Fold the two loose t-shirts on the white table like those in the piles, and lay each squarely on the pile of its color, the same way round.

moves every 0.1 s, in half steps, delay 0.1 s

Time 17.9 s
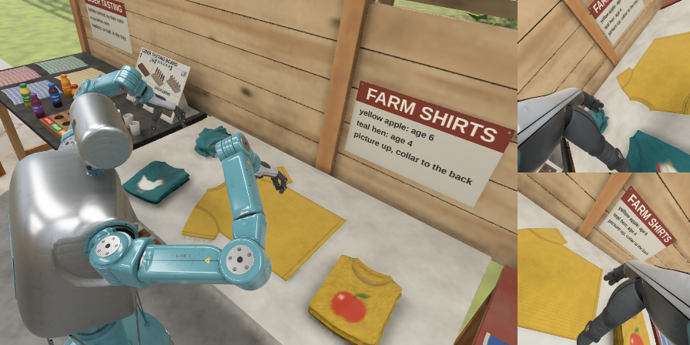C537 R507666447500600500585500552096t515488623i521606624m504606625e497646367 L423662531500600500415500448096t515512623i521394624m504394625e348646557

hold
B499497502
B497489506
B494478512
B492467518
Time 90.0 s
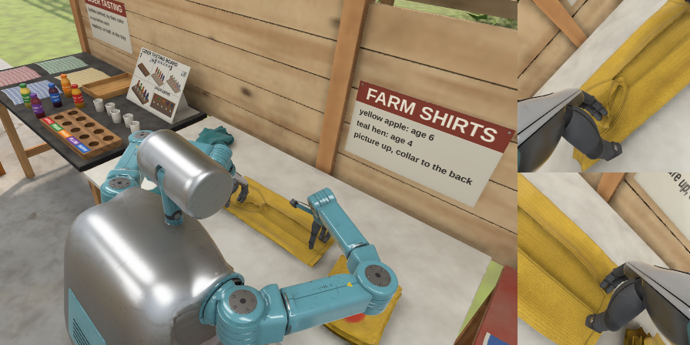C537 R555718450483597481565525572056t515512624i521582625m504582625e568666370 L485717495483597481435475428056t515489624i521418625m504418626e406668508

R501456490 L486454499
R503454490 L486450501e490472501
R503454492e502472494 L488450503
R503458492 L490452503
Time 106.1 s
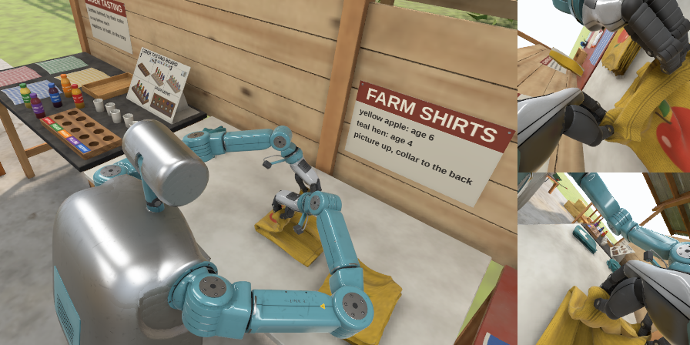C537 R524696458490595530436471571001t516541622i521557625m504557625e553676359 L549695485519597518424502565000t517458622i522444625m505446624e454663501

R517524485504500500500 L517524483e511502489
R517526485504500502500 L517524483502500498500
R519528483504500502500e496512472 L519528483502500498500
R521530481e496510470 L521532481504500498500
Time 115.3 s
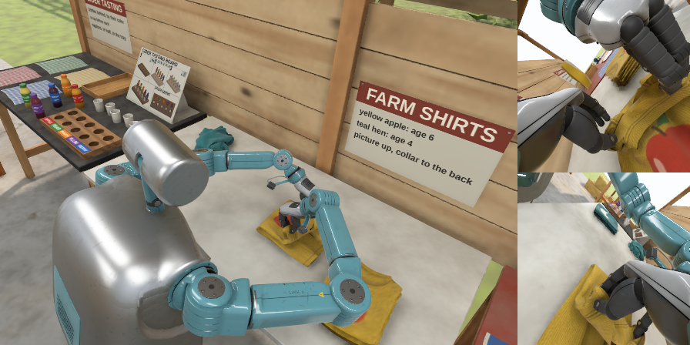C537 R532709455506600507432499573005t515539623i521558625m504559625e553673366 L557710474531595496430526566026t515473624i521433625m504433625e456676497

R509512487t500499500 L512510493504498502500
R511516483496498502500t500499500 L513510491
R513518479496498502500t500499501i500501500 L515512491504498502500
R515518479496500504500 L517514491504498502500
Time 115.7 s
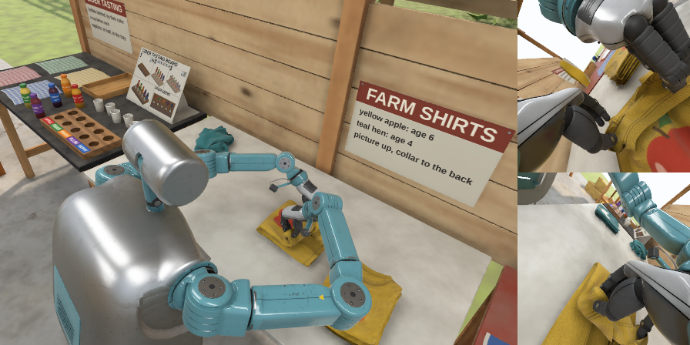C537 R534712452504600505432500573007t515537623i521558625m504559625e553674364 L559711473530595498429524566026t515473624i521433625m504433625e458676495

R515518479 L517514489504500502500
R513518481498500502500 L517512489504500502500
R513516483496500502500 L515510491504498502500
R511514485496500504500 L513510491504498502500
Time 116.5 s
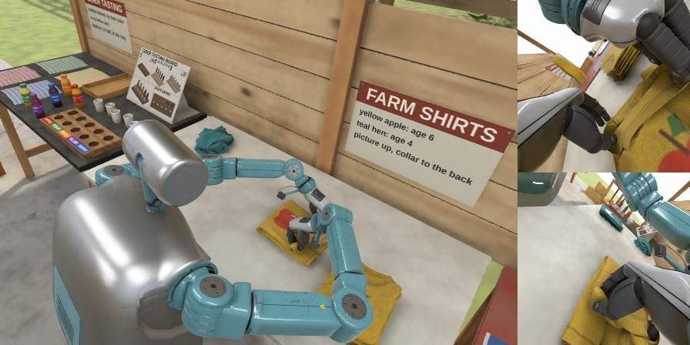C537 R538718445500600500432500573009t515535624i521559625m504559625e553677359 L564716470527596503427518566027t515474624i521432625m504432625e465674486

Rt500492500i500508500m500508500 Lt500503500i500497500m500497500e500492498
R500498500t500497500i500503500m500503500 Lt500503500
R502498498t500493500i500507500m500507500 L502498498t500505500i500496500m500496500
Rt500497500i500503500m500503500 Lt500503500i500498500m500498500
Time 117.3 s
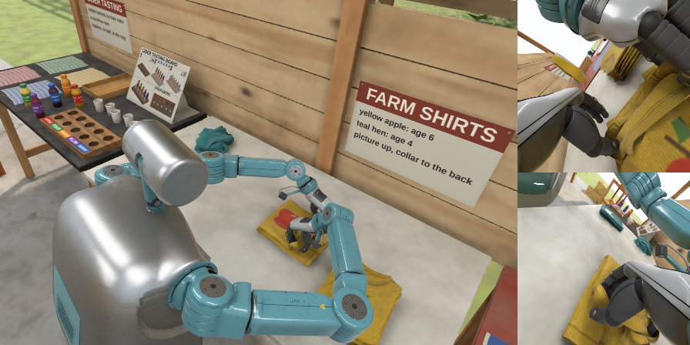C537 R539717445500600500432500573032t515524624i521570625m504570625e553676359 L565715469527596504427518566043t515482624i521424625m504424625e466672486

R500498500t501492500i500508500m500508501 L502498498t500506500i500494500m500494500
Rt500490500i500510500m500510501 Li500496500m500496500
hold
Rt500495500
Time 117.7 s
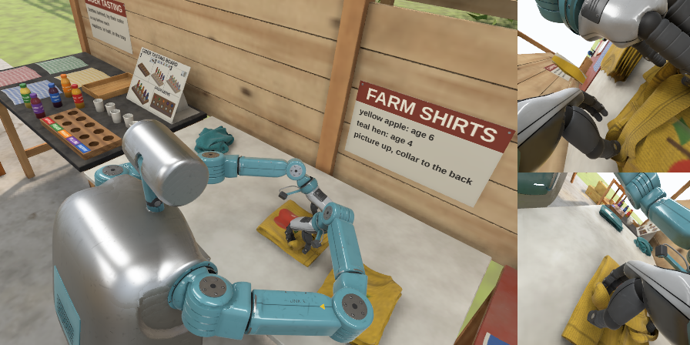C537 R539717445500600500432500573046t515516624i521578625m504578625e553676359 L565715469527596504427518566053t515487624i521419626m504419625e466672485

hold
hold
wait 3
R500496500 L498496502
R498490502 L498492502e497488508
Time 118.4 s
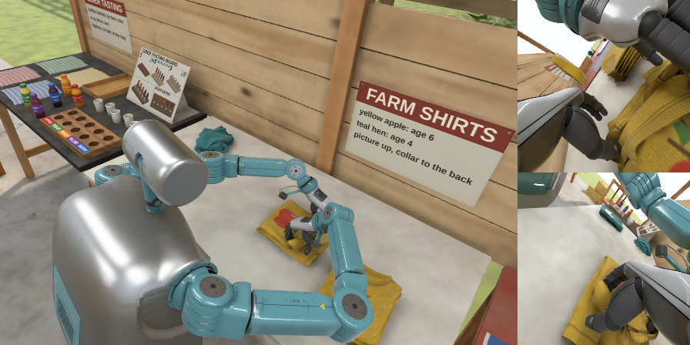C537 R539717445500600500432500573056t515511624i521582625m504582626e553676359 L565715469527596504427518566055t515488624i521418625m504418625e466672485

R498484502 L498486502e497486508
R496482502 L498484502
R496480502 L496482504
R496480502 L496480504
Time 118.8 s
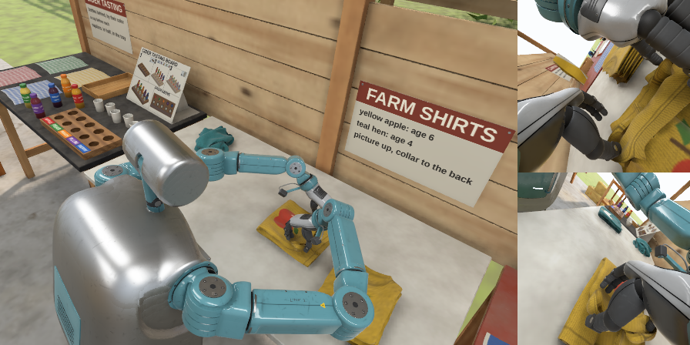C537 R538713445500600500432500573056t515511624i521582625m504582626e553675359 L565712469527596504427518566055t515488624i521418625m504418625e465670487

R498478504 L496480502
R498480504 L498480500
R498482502e502484504 L498482502
R498482502 L498484504
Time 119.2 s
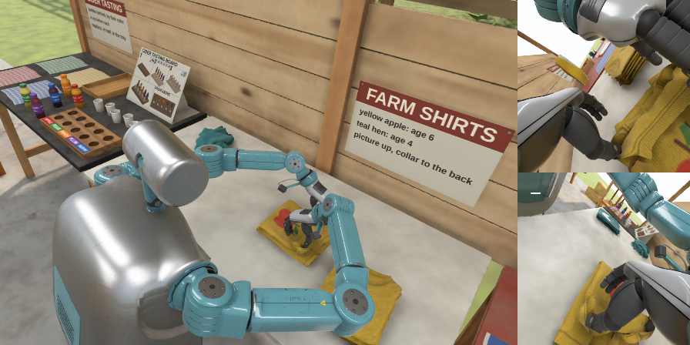C537 R538710446500600500432500573056t515511624i521582625m504582626e553673360 L564708470527596504427518566055t515488624i521418625m504418625e465667488

R498486502 L498488502
R498490500 L498492500
L498496500
R500498500
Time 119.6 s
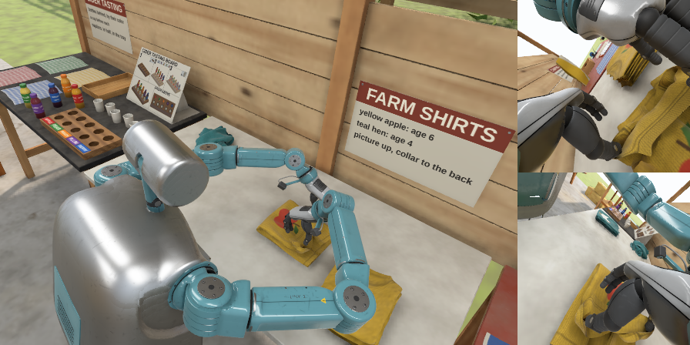C537 R537706446500600500432500573056t515511624i521582625m504582626e554671361 L564705470527596504427518566055t515488624i521418625m504418625e464666489

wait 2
L500500502
R496500504 L496500506500498500500 B500498499
R491500511500498500500 L489500513 B501497497
R485500517 L483500519500498500500 B502495494
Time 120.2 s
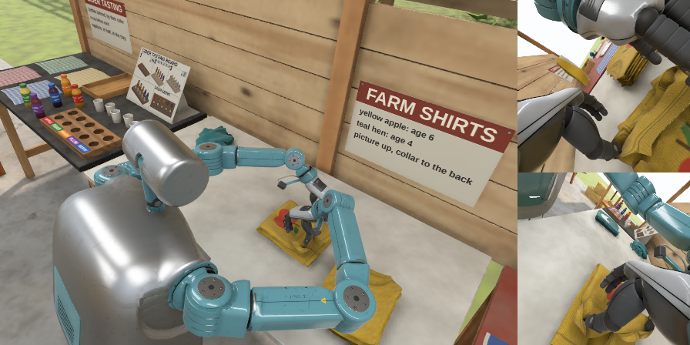C537 R537706446500600500432500573056t515511624i521582625m504582626e554671361 L564705471527596504427518566055t515488624i521418625m504418625e464666489

R478500526500496500500 L476500526500496500500 B502493491
R474500530500494500500 L470500532500494500500 B502490489
R468500534500494500500 L465500538500494500500 B503489488
R465500538500494500500 L461502545e457496545 B503488486
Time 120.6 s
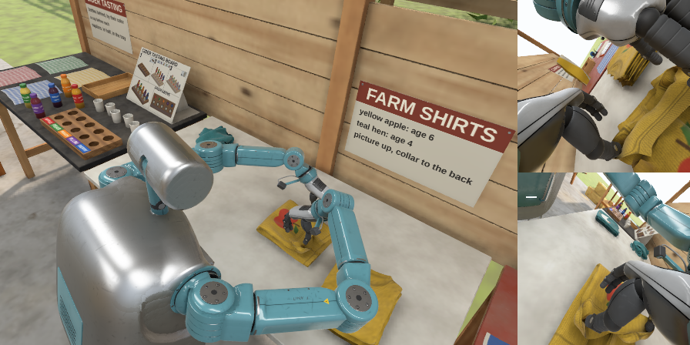C537 R537706446500600500431500573056t515511624i521582625m504582626e555671361 L564705471527596504427518566055t515488624i521418625m504418625e464667493

R461502545500494500500 L455502551500494500500 B504486485
R459500545500494500500 L453498551500492500500 B504485484
R459500547500494502500 L451500551500494502500 B504485483
R457500547500494500500 L451500553498494502500 B503485483
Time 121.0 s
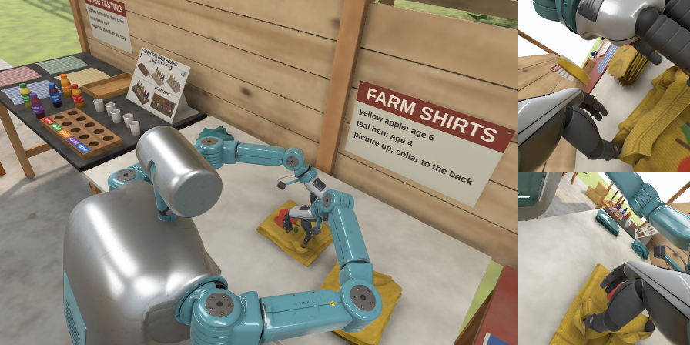C537 R537706446500600499431500573056t515511624i521582625m504582626e557671361 L564705471528596504427518566055t515488624i521418625m504418625e464666498

R457500547502492500500e487492549 L451500553498492500500 B503486483
R459500545502492500500 L453500551500494500500 B504486484
R463500543500494500500 L455500549500494500500e450494533 B504487485
R467500538500494500500 L461500545500494502500 B503488486
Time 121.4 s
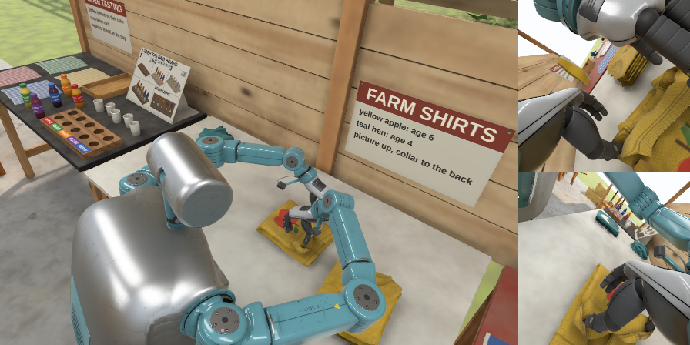C537 R537706446499600500431500573056t515511624i521582625m504582626e559670361 L564705471528596504427518566055t515488624i521418625m504418625e465667501

R468498534 L465498538500494500500 B503489488
R472500530500496500500 L470500532500496500500 B502491490
R480502523500496500500 L478502528 B502493492
R485500517 L481500519500498502500 B501495494
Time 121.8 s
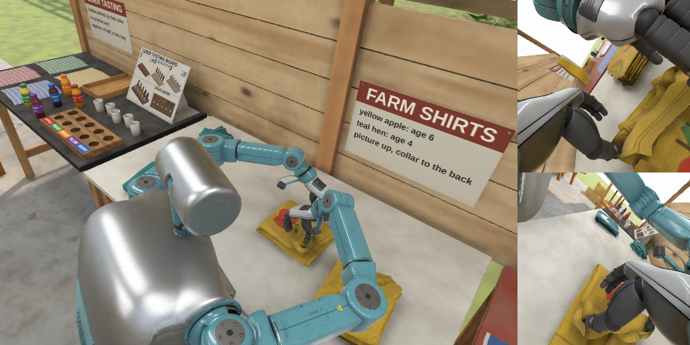C537 R537706446499600499432500573056t515511624i521582625m504582626e559670361 L564705471528596504427518566055t515488624i521418625m504418625e465666501

R493498509 L489500511 B501497496
R496500504
R498500502
hold
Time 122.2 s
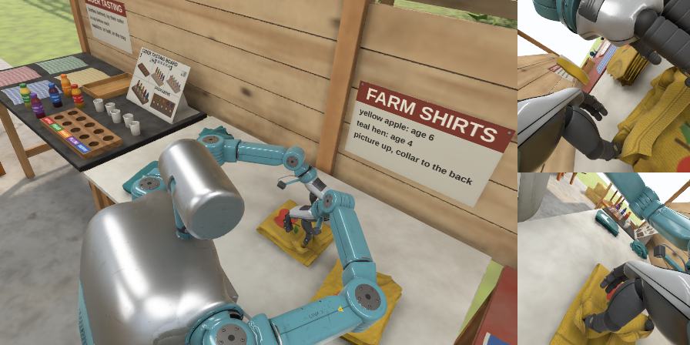C537 R537706446499600500432500573056t515511624i521582625m504582626e559670361 L563705471527596504427518566055t515488624i521418625m504418625e465666501

hold
hold
hold
L502504498500500502500
L504510496502502504500
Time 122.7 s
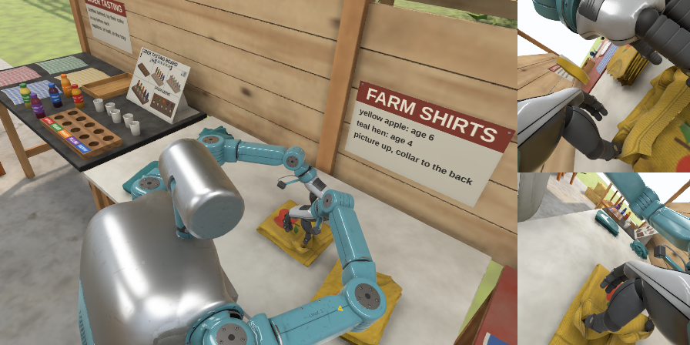C537 R537706446499600500432500573056t515511624i521582625m504582626e559670361 L563705471527596504427518566055t515488624i521418625m504418625e465666501

L506514496502502506500
L508516495
L508518493502500504500
L508520493502502506500
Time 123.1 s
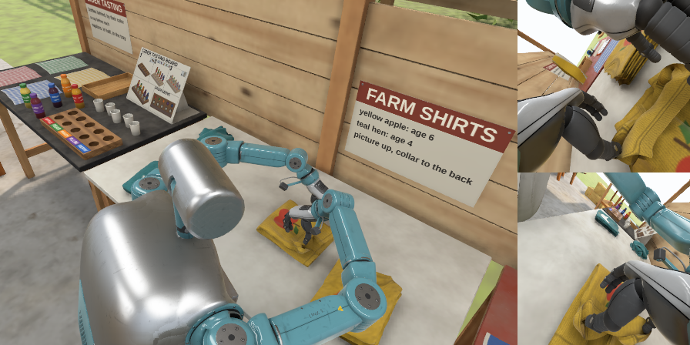C537 R537706446499600500432500573056t515511624i521582625m504582626e559670361 L565708470524597505427515567055t515488624i521418625m504418625e467667500

L510518493502502506500
L512518493502500504500
L509516491502500504500
L509514491502502504500
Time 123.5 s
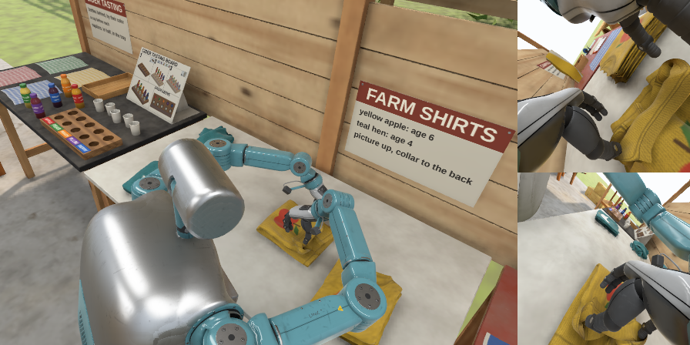C537 R537706446499600500432500573056t515511624i521582625m504582626e559670361 L566712469520598506427511568055t515488624i521418625m504418625e471668498

L509510491
L509508491500500502500
L511508489
L513508489
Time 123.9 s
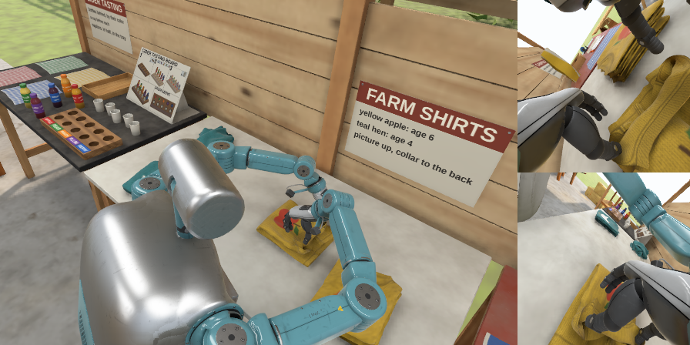C537 R537706446499600500432500573056t515511624i521582625m504582626e559670361 L568714467518598507427509568055t515488624i521418625m504418625e474669495

L515506489
L515506487
L513506487
L513504487
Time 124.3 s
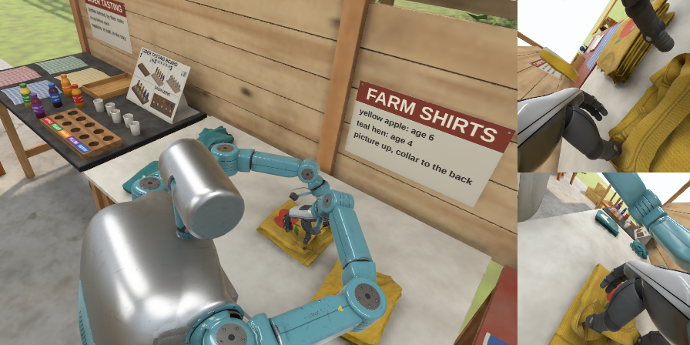C537 R537706446499600500432500573056t515511624i521582625m504582626e559670361 L571716465518598507427508568055t515488624i521418625m504418625e477669493

L513504489
L513504489
L511504489
L509502491
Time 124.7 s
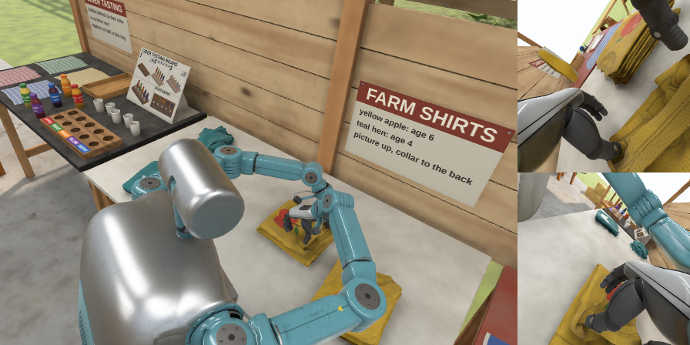C537 R537706446499600500432500573056t515511624i521582625m504582626e559670361 L574717462518598507427508568055t515488624i521418625m504418625e480670491

L508502493
L506502496
L504502498
hold
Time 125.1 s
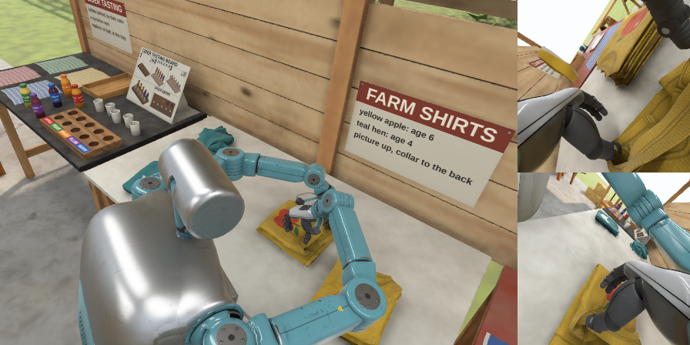C537 R537706446499600500432500573056t515511624i521582625m504582626e559670361 L576717461518598507427508568055t515488624i521418625m504418625e482670489

hold
hold
R498500500500500496500t500503500i500497500m500497500 L500490504494500500500t501499500i500501500m500501500
R498500498500500494500t500505500m500498500 L500478506488502501500t501498500i500503500m500503500
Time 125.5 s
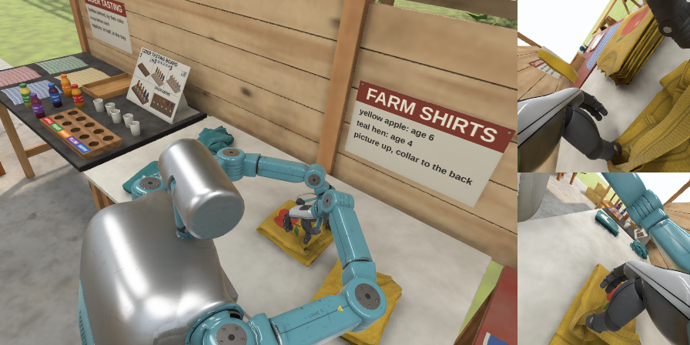C537 R537706446500600500432500573056t515512624i521582625m504582626e559670361 L576717460518598507427509568055t515488624i521418625m504418625e482670489

R496500498499500492500t500503500i500498500m500498500 L499466508486504501500t501494500m500502500
R496500496499502492500t500505500i500495500m500495500 L499462510486504503500t500497500m500502500e502486500
R494500496500502494500t500504500m500495500 L501460510486504503500t500497500i500502500
R496500496500500494500t500504500i500495500m500495500 L499462510486502503500t500492499i500506499m500504499
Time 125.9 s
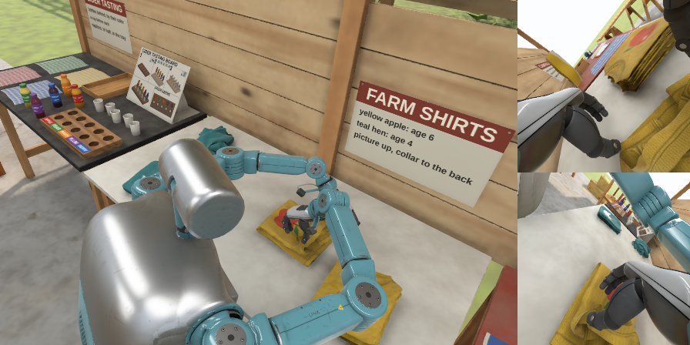C537 R536706446505600499432504573046t515517624i521577625m504578626e559669361 L576710462517599496429515569048t515484624i521421625m504420625e482669489

R498500498499500492500t500504500i500496500m500495500 L497470510486502501500t499500500i500501500m500501500
R496500500499500492500t500504500i500496500m500494500 L495480510486504501500t500495500i500504500m500503500
Rt500504500i500496500 L493490511t500501500i500501500
R498500504t500504500i500496500m500495500 L487498511496500502500t500498500i500502500m500501500
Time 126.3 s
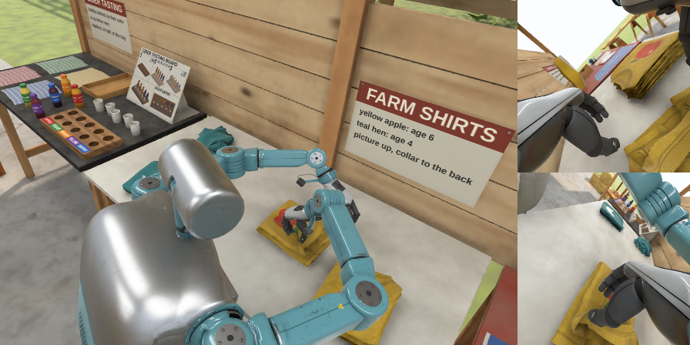C537 R536706446510599499433508574035t515521624i521572625m504571626e559667361 L575705464515598486430521568041t515480624i521425625m504423625e482668489

R496500506t500504500i500496500 L479500515t500492499i500505499m500503499
R495502508t500504500i500496500m500495500 L473500520t500498500i500502500m500504500
R495504510t500504500i500496500 L471500522t500498500i500502500m500502500
R495504510t500505500i500496500m500495500 L469502522t500502501
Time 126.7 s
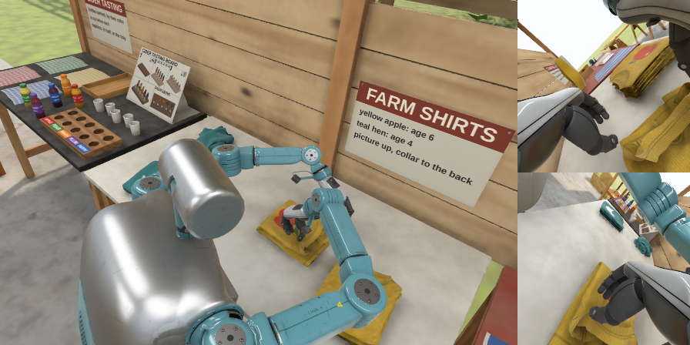C537 R535707447510599499433508573027t516525624i521568625m504567626e559667362 L571704466515598485430521568033t515476623i521429625m504426625e479669492

R495504512t500505500i500496500 L467502522t500501500
R495504512t500502499i500499500m500499499 L465502522t500494500i500504500m500502500
R497504510t500507498i500496499m500497499 L469502520t500498500i500503500m500504500
R499506508t499504500i500496500m500495500 L473502518t500497500i500502500m500501500e473496518
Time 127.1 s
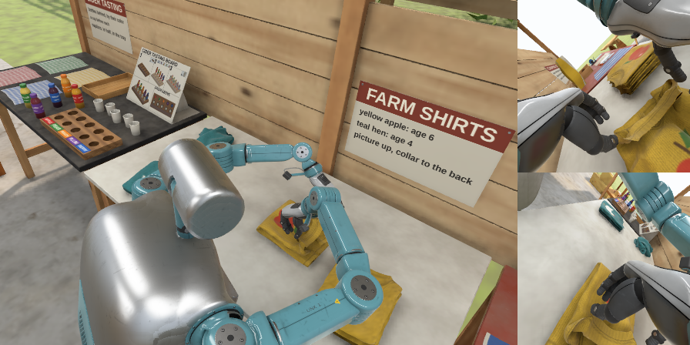C537 R534707449510599499433508573018t516530624i521563625m504562625e558668365 L564705471515598486430521568033t515476624i521430625m504427625e472670497

R498506506t499502501 L481502513t500500501m500501500
R498508506t500501501i500497501 L487502509t500499500
R500510504t501500500i501500500 L490508505t500493498i500505499m500503499
R500516502t501507498i500496499m500498499 L494516502t499500500i500501500m500503500
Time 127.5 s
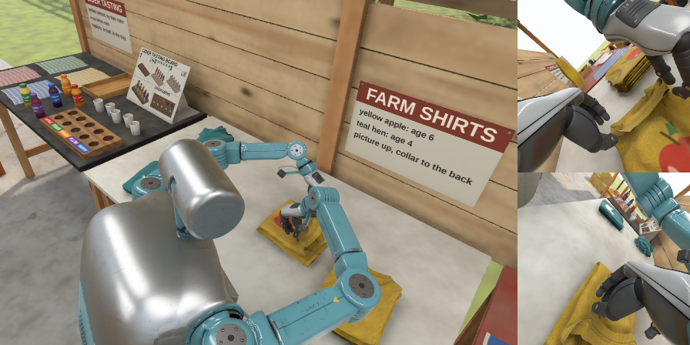C537 R533709451510599499433508573010t515534624i521560625m504557625e557668366 L560705474515598485430521568028t515474624i521432625m504429625e467670500

R502520500t500502500i500498500m500499500 L498526500t500495499i500502500m500501500
R502524500t500507498i500495499m500498499 L498532500t500504501i500498501m500500501
R502526500t501511496i500492497m500496498 L498534500m500501501
R502526500t499498501i500501500m500501500 L498532500m500501500
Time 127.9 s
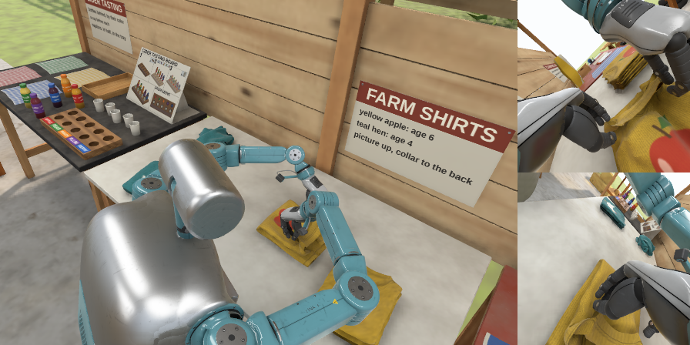C537 R534713451510599499433508573001t516540623i521555625m504555625e557671366 L559711474515598485430521568024t515471624i521433625m504431625e466672500

R502520500m500503501 L498528500
R502514500 L500520500
R502506498 L502510498
R504502496
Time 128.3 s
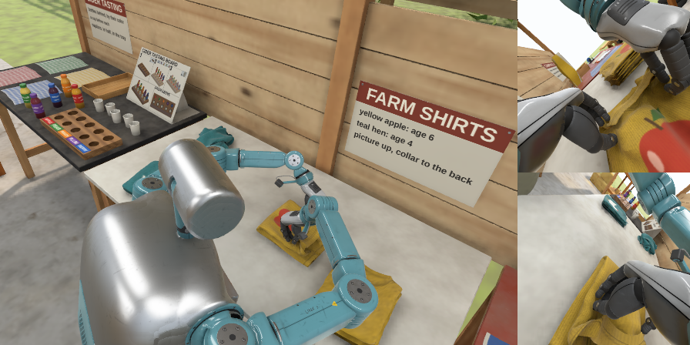C537 R534717451510599499433508573005t515537624i521557625m504557625e556673366 L559716474515598485430521568026t515474624i521432625m504432625e466675500

R508502493 L506502496
R509502491 L508502493
R511500489 L511502489
R513500489e505492488 L511500489
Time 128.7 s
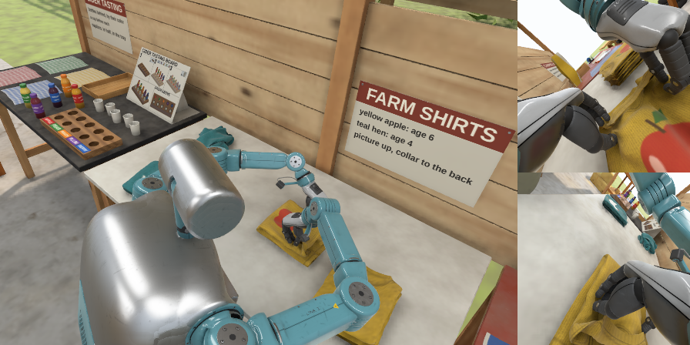C537 R536718449510599499433508573006t515536624i521557625m504557625e557673364 L560716473515598485430521568026t515474624i521432625m504432625e467676499

R513500487e507492487 L513500487
R515500487 L515500485
R517502485 L517502485
R519500485 L519500485
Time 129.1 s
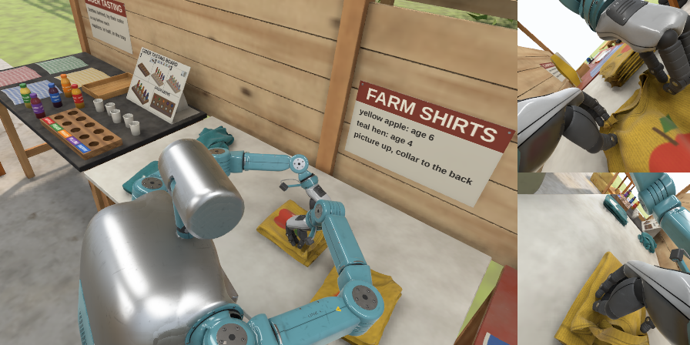C537 R539718447510599499433508574006t515536624i521557625m504557625e558673361 L563717470515598485430521568026t515474624i521432625m504432625e470676497

R517500483 L517500483
R517500483 L517500485
R517500485 L519500485
R517500485 L519500485
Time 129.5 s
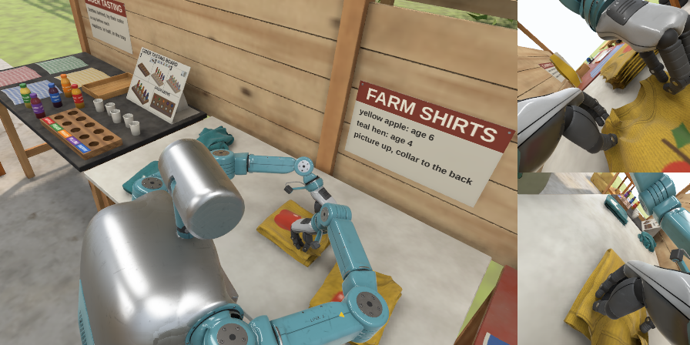C537 R542718443510599499433508573006t515536624i521557625m504557625e560673358 L567717467515598485430521568026t515474624i521432625m504432625e473676495

R515502485 L517500483
R515502487 L515500485e513492489
R515500487 L515500487
R513500487 L517500487
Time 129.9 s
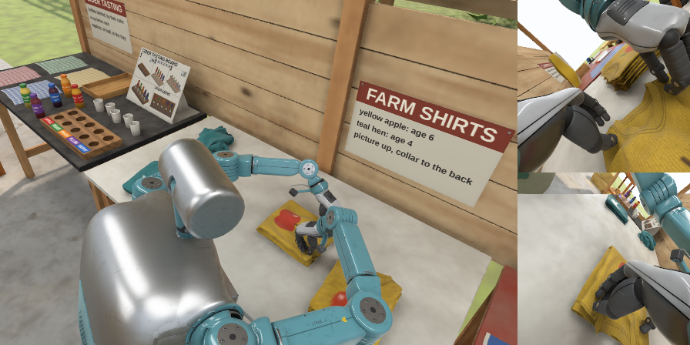C537 R546718441510599499433508573006t515536624i521557625m504557625e561673355 L570717464515598485430521568027t515474624i521432625m504432625e477675492

R513502487 L519502483
R515502487 L519502483
R515500487 L519500483
R515500487 L519500483
